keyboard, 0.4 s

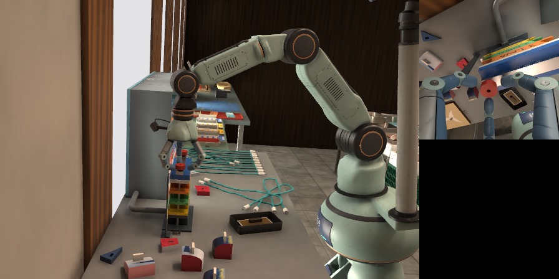R -61 380 1124, 0 100 -1, 77 0 64, 45, tips 0 -30 132, 26 15 132, -26 15 132. Base. Camera 577, 2 25 97, 100 -7 0

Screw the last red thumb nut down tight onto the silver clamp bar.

> q29
